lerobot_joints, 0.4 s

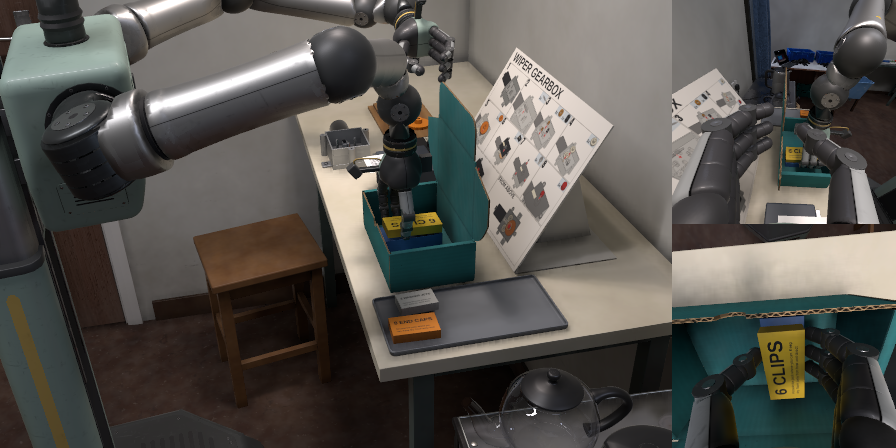R joints 107 15 -117 87 -68 18 78, 569 -80 850, 0 0 -100, 11 99 0, 46, tips 0 -33 145, 23 31 146, 0 31 147, -23 31 147. L joints 100 34 -114 64 17 67 -171, 679 41 1095, -11 -97 -22, -99 11 0, 26, tips 0 23 145, 23 -20 147, 0 -20 147, -23 -20 147. Torso joints 645. Base. Camera 151 -1225 1579, 21 83 -51, 96 -28 -6
{"right_j1.pos": 107.5, "right_j2.pos": 15.1, "right_j3.pos": -117.2, "right_j4.pos": 87.2, "right_j5.pos": -68.4, "right_j6.pos": 17.8, "right_j7.pos": 78.0, "right_grip.pos": 37, "right_thumb_x.pos": 0.0, "right_thumb_y.pos": -33.4, "right_thumb_z.pos": 145.2, "right_index_x.pos": 23.0, "right_index_y.pos": 30.5, "right_index_z.pos": 146.4, "right_middle_x.pos": 0.0, "right_middle_y.pos": 30.6, "right_middle_z.pos": 146.6, "right_ring_x.pos": -23.0, "right_ring_y.pos": 30.6, "right_ring_z.pos": 146.7, "left_j1.pos": 99.9, "left_j2.pos": 33.6, "left_j3.pos": -114.5, "left_j4.pos": 63.9, "left_j5.pos": 17.1, "left_j6.pos": 66.6, "left_j7.pos": -170.9, "left_grip.pos": 21, "left_thumb_x.pos": 0.0, "left_thumb_y.pos": 23.2, "left_thumb_z.pos": 145.0, "left_index_x.pos": 23.0, "left_index_y.pos": -20.4, "left_index_z.pos": 146.5, "left_middle_x.pos": 0.0, "left_middle_y.pos": -20.4, "left_middle_z.pos": 146.5, "left_ring_x.pos": -23.0, "left_ring_y.pos": -20.4, "left_ring_z.pos": 146.5, "t1.pos": 644.9, "forward.pos": 0.0, "left.pos": 0.0, "turn_left.pos": 0.0}

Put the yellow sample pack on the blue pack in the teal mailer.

{"right_j1.pos": 114.1, "right_j2.pos": 16.5, "right_j3.pos": -116.1, "right_j4.pos": 88.9, "right_j5.pos": -71.7, "right_j6.pos": 23.3, "right_j7.pos": 74.2, "right_grip.pos": 44, "right_thumb_x.pos": 0.0, "right_thumb_y.pos": -38.1, "right_thumb_z.pos": 145.2, "right_index_x.pos": 23.0, "right_index_y.pos": 35.2, "right_index_z.pos": 146.4, "right_middle_x.pos": 0.0, "right_middle_y.pos": 34.7, "right_middle_z.pos": 146.6, "right_ring_x.pos": -23.0, "right_ring_y.pos": 34.7, "right_ring_z.pos": 146.7, "left_j1.pos": 100.0, "left_j2.pos": 33.6, "left_j3.pos": -114.5, "left_j4.pos": 64.0, "left_j5.pos": 17.1, "left_j6.pos": 66.5, "left_j7.pos": -171.0, "left_grip.pos": 21, "left_thumb_x.pos": 0.0, "left_thumb_y.pos": 23.2, "left_thumb_z.pos": 145.0, "left_index_x.pos": 23.0, "left_index_y.pos": -20.7, "left_index_z.pos": 146.6, "left_middle_x.pos": 0.0, "left_middle_y.pos": -20.7, "left_middle_z.pos": 146.6, "left_ring_x.pos": -23.0, "left_ring_y.pos": -20.7, "left_ring_z.pos": 146.6, "t1.pos": 645.1, "forward.pos": 0.0, "left.pos": 0.0, "turn_left.pos": 0.0}
